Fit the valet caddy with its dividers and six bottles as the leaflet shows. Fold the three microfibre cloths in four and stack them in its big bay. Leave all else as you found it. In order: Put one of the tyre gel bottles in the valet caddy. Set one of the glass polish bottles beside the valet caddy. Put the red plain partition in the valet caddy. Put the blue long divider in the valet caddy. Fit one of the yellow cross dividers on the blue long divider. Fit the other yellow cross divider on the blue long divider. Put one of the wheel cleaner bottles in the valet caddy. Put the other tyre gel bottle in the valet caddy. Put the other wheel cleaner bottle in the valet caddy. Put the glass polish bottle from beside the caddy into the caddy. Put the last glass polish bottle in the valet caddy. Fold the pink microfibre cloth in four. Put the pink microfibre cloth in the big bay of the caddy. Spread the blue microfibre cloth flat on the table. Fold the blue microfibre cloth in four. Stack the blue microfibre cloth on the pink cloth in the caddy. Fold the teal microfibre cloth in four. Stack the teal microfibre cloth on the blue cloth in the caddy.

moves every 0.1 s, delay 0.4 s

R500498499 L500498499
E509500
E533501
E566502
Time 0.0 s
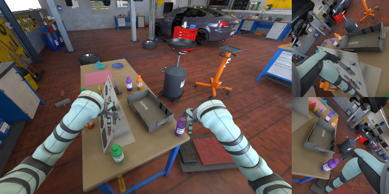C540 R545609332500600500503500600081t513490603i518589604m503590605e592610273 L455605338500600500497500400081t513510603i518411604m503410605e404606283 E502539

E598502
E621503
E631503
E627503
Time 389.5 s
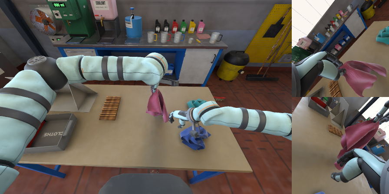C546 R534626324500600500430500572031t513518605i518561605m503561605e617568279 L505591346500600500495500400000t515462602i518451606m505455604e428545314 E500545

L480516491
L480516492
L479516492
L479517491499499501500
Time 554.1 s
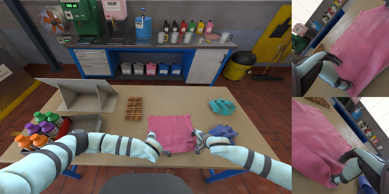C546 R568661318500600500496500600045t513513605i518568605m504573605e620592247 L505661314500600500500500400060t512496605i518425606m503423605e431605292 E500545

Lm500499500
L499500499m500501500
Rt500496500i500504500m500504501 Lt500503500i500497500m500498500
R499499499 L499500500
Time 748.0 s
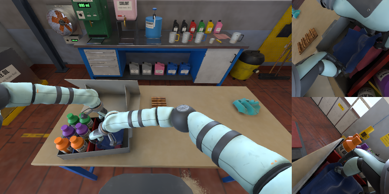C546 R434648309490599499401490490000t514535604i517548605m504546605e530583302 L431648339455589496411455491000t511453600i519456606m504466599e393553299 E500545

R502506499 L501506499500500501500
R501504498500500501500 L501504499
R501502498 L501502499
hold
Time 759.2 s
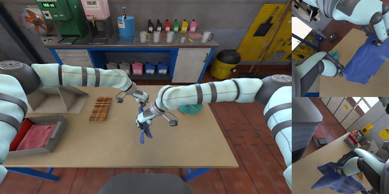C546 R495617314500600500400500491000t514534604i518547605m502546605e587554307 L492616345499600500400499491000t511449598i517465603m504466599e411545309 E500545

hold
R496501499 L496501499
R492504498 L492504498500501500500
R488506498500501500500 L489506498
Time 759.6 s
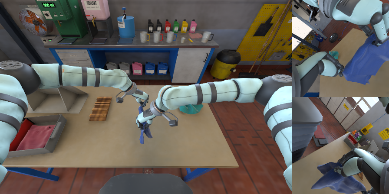C546 R495617314500600500400500491000t514534604i518547605m502546605e587554307 L492616345499600500400499491000t511449598i517465603m504466599e411545309 E500545

R486507498500502500500 L487508499500501500500
R484508498 L486509499500502500500
R484509499501501500500 L485509499
R485510498 L485510499500501500500
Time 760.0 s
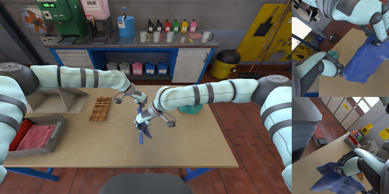C546 R492618314500600499400500491000t514534604i518547605m502546605e585555308 L489618345499600500400499491000t511449598i517465603m504466599e409546309 E500545

R486510498501501500500 L487511498
R486511498500502500500 L488512498500501501500
R486512498 L488513499500501502500
R487513498 L489513499500501502500
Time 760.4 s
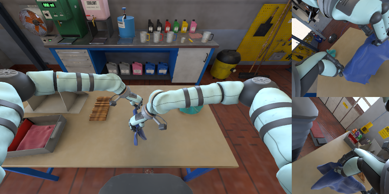C546 R486623314500600500400500493000t514534604i518547605m502546605e579558310 L483623345500600500400500493000t511449598i517465603m504466599e405550307 E500545

R488513498501501500500 L489513498500501502500
R489513498 L489512498501501502500
R488513498 L489512499500501502500
R488512498500501500500 L489513499500501502500e501506500
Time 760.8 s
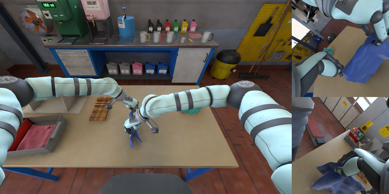C546 R478629314500600499400500495000t514534604i518547605m502546605e571564312 L477630345498600500400498495000t511449598i517465603m504466599e402556305 E500545

R488512498 L489513498500501502500
R488513498501501501500 L490512498500501502500
R488513498501501501500 L489513499500501502500
R488512498500501500500 L488512499500501502500
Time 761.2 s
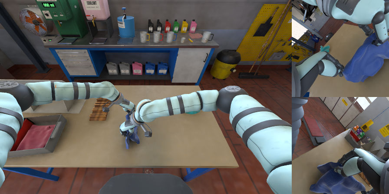C546 R474635313501600500400501496000t514534604i518547605m502546605e567568312 L472635344495600500400495496000t511449598i517465603m504466599e401558304 E500545

R487512498500501500500 L488511498500501502500
R487512498 L488512498500500503500
R487512498 L488512499501500503500
R487512498501501500500 L489511499501501502500
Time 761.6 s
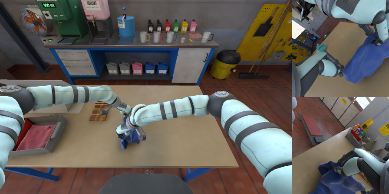C546 R468641313500600500400500497000t514534604i518547605m502546605e561573311 L467642344493600500400493498000t511449598i517465603m504466599e400561303 E500545

R487511498 L488511498500501502500
R487511498 L487511498500500503500
R486510498 L487510498
R486509499 L486508499500500502500
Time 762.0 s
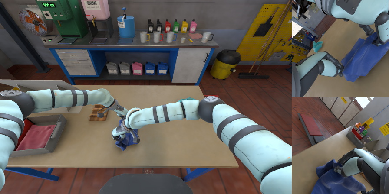C546 R461648313501600500400501498000t514534604i518547605m502546605e552579309 L460649344489599500401489499000t511449598i517465603m504466599e398565302 E500545

R485508499 L485507499500500502500
R484507498 L484507498500501502500
R483506498 L484505499500500502500e497501498
R483504499 L484504499
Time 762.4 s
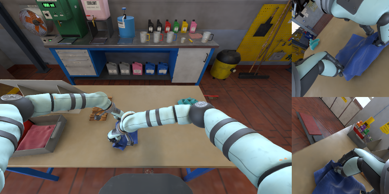C546 R454654313501600500400501499000t514534604i518547605m502546605e545583306 L454654344486599500401486499000t511449598i517465603m504466599e397568300 E500545

R484503499 L484503499500500501500
R485502499 L485502499
R487501499 L487501499
R490500499 L490500499
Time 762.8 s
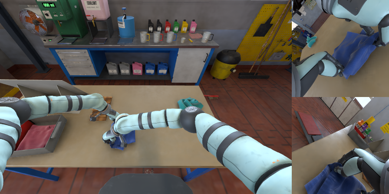C546 R446657312501600500400501499000t514534604i518547605m502546605e536585303 L446657343484599500401484499000t511449598i517465603m504466599e395568298 E500545

R493500499 L493500499
R496499498 L497499499
hold
hold
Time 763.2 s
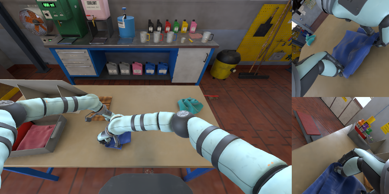C546 R441658312501600500400501499000t514534604i518547605m502546605e531587300 L441658343483599500401483499000t511449598i517465603m504466599e393569296 E500545

hold
hold
hold
R502498499
L501498500
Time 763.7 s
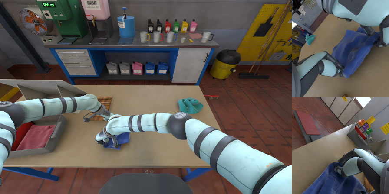C546 R439658312501600500400501499000t514534604i518547605m502546605e528587299 L439658343483599500401483499000t511449598i517465603m504466599e392570296 E500545

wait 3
R501499499500501501500t503531482i498479489m502490494 Lt505487491i498513492m500500501
Rt501514493i499492496m501500498 Lt503504500i500498499m499490504
R501498499500500500500t499492500i500507500m500511500 Lt502525506i501483502m499481505
Rt498484500i500513500m499514500 Lt502528507i502476503m499475506
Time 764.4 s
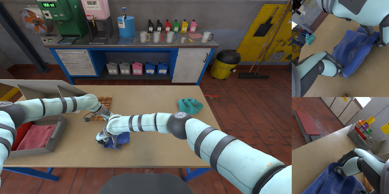C546 R439658312501600500400501499000t514534604i518547605m502546605e528587299 L439658344483599500401483499000t511449598i517465603m504466599e392570296 E500545

Rt498481501i500515501m500514501 Lt501530507i500475503m498473507
Rt499487501i500509501m500507501 Lt501535509i500471505m499470509
Rt500495500i500503500m500502500 Lt501534509i500466505m499474509
Ri500499500 Lt501532509i500469506m499481508
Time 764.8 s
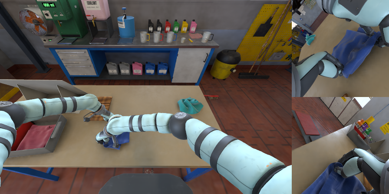C546 R439658313500600500400500499012t513529603i518553605m503554605e528587299 L439658344483599500401483499000t512451596i518462600m504463597e392570296 E500545

Lt501531509i501477507m499483508
Li501479508
hold
hold
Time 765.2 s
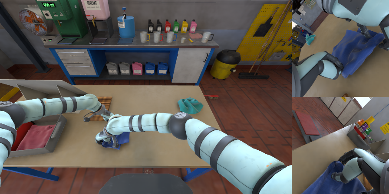C546 R439658313500600500400500499031t513518604i518561605m503561605e528587299 L439658344483599500401483499000t512452596i517460598m504460595e392570296 E500545

Li501478507
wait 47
R502495498t500499501i500502500m500501500 L502495499t501523508i501483507m499486510
R503490498t500497501i500504500m500503500 L503490499501500499500t501524508i501484507m499485511
R504487499t500494500i500506500m500506500 L503487499501500498500t501529508i501477507m499479510
R505485498t500498500i500502500m500502500 L504485499500500498500t501522508i501483507m499485510
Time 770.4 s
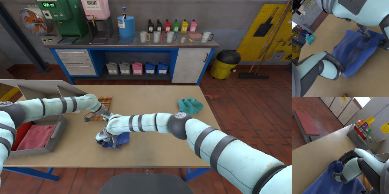C546 R439658313500600500400500499031t513518604i518560606m503561605e528587299 L439658344483599500401483499000t511453596i517462598m504460595e392570296 E500545

R506484499t500495500i500504500m500504500 L505483499500501497500t501528508i501477507m499480510
R508484500t500497500 L507483499500500497500t500534507i502474508m499478509
R509484500 L509484499500500497500t500536507i503469508m498472510
R510484500e510488509 L510485499500500496500t499523506i503482508m498484510
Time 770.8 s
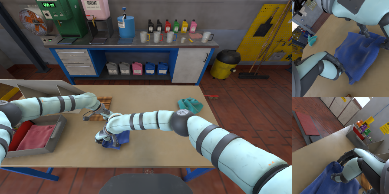C546 R440654312500600500400500499038t512514605i518565606m503565605e530585301 L440654344485599500401485499000t511454597i517462598m504461595e391568295 E500545

R512488500 L511488498500500496500t499529506i504476508m498478511e501495502
R514491500t500501500i500499500m500499500 L513491498500500497500t498524507i504481509m498484510e503496503
R516494500 L516494498500500498500t498529506i505476508m497482509
R518498500m501500500 L518497497500500498500t498523506i504479508m497482511
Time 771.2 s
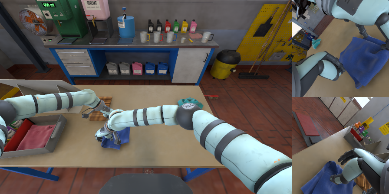C546 R443648313500600500400500499044t512511604i518568606m503568605e535581305 L443648344490599501401490500000t511454596i517463598m504460595e389565295 E500545

R518499500t501505500i500497500m500499500 L518498498t498521504i502487502m499482507
R517498500t500501500i500499500m500499500 L517498498500500499500t500505501i499498500m500495502
R517498501t500505500i500496500m500498500 L517498498500500498500t501507501i499495500m501493501
R517499500t500501500i500499500m500498500 L517499498500500498500t501500501i498500499m501500500
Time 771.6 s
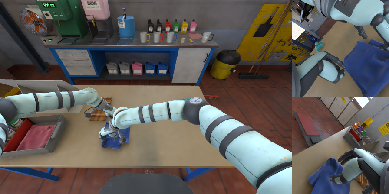C546 R449645314500600500400500499043t512512604i518567606m503567605e541578308 L449645343494600500400494500010t511471601i521446606m502450602e390564296 E500545

R517499500t500501500 L517499498t501505501i498495499m501495500
R517498500i500499500m499500500 L516498498500500499500t501501501i498499499m501499500
R516498500i500499500m500499500 L515498497500500498500t501502501i499497500m501497500
R514499499 L513498498i499499500
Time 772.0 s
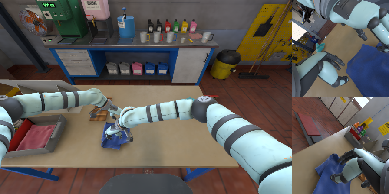C546 R458645314500600500400500499037t513515605i518564606m504565605e550577309 L457645343497600500400497500032t510483603i521439607m502439606e393565298 E500545

R511499499 L510499498t502500500i499499499m500499499
R508499500 L508499498501500499500t501500500
L505498499t501500500
hold
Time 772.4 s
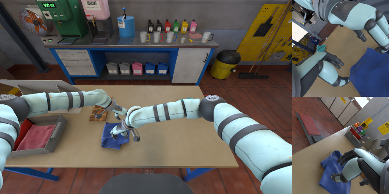C546 R463645315500600500400500499036t513515605i518563606m503565605e555577310 L463645342499600500400499500036t511485604i519437606m503436606e395566299 E500545

hold
R500501499 L500501498
R500504500m500499500 L499504497
R500506501 L499507496499500500500t500495500i500502500m500501500e502503501
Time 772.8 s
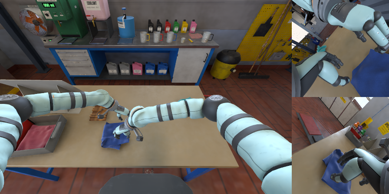C546 R466645315500600500400500499036t513515605i518563606m503564605e558577310 L466645342500600501400500500036t512485604i518436605m503436605e396567300 E500545

R500508501 L499508495t500499500i500501500
R499509501 L498509495t500495500i500503500
R499509501t500501500 L498509495t500501500i500499500m500499500
R499510501 L498509495i500500501m500500501
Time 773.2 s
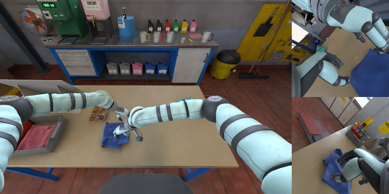C546 R466647316500600500400500499036t513515605i518563606m503563605e557578309 L465647342500600500400500500035t513484604i518436605m503436605e397568300 E500545

R499510501 L499509494i500499500
R500510501 L499510495m500501500
R500510500 L499510496
R500509499 L500509497
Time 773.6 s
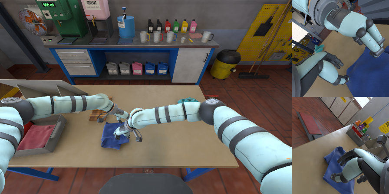C546 R465651316500600500400500499035t513515605i518563606m503563605e556580308 L464651340500600500400500500032t513482604i518438605m503436605e397569299 E500545

R501507499 L500508498
R502505499 L500506499
R501503499 L501503499
R501501499 L501501499
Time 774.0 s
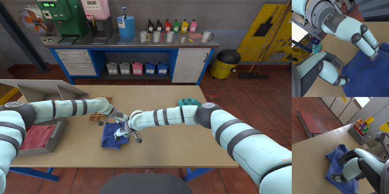C546 R464657317500600500400500499035t513516605i518563606m503563605e553584307 L463657338500600500400500500034t512484604i518437605m503437605e397574298 E500545

L501499499
hold
hold
hold
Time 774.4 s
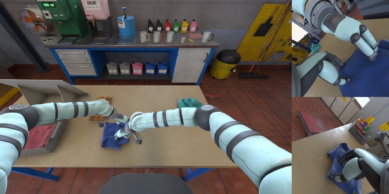C546 R464659317500600500400500499035t513516605i518563606m503563605e553586306 L463659338500600500400500500034t512484604i518437605m503437605e397575298 E500545

R501499499 L501499499
R501500499 L501500499
R501501499 L501501499
R501501498 L501501499
R500501498 L501501499
Ri500499500 L501501499
R501501499
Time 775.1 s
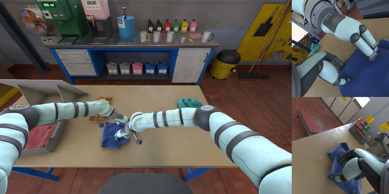C546 R465660317500600500400500499035t513516605i518563606m503563605e553586306 L463660338500600500400500500034t512484604i518437605m503437605e398576298 E500545

hold
L500500499
L500501499
Rt500505499i500496499m500499500 Lt500499500
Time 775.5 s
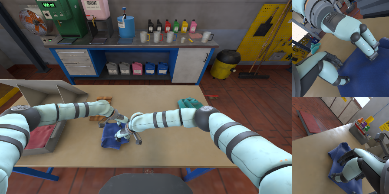C546 R464660317500600500400500499034t513516605i518563605m503563605e553586306 L463661339500600500400500500034t513484604i518437605m503437605e398577298 E500545

Rt501516497i500489498m500495499 Lt501486498i500508499m500504499
R501501499t502526492i499482495m500491498 Lt503473492i499517496m501509498
R501501499t503525491i499483495m500491498 Lt504465486i499522493m501513496
Rt501512496i500491497 Lt502477490i499515495m500510497
R502500499t500499502i500499501m500498501 L501499499t500494499i500506499m500505500
